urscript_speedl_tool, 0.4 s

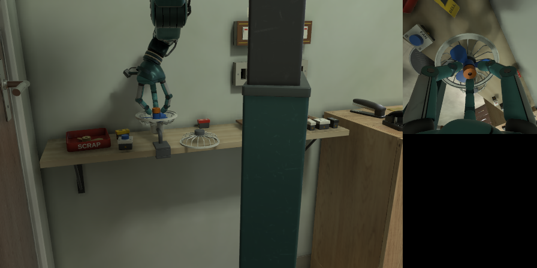R -156 253 1167, 8 99 10, 79 -13 60, 36, tips 0 -26 152, 23 13 152, -23 13 152. Base. Camera 365, 0 28 96, 100 1 0

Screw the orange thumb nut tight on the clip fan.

speedl(in_tool([0.000, 0.001, -0.001, 0.08, 0.26, -2.14]), a=5)
rq_move(193)
set_thumb([0.000, 0.000, 0.000])
set_index([0.000, 0.000, 0.000])
set_middle([0.000, 0.000, 0.000])
set_base([0.000, 0.000, 0.000])
